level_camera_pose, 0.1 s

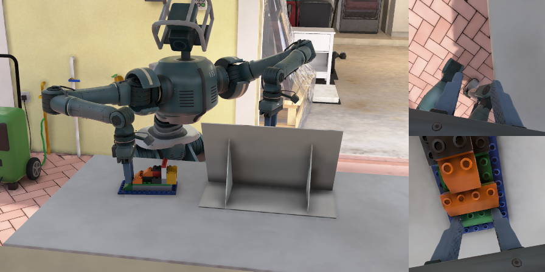R -247 694 1572, 7 100 0, -1 0 -100, 41. L 249 609 1811, -1 100 0, -51 0 -86, 40. Base. Camera 737, 0 33 94, 100 -1 0
R438674643507600500499500400041 L562652703499600500449500414040 B500500500

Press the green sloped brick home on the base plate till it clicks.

R438671643507600500499500400041
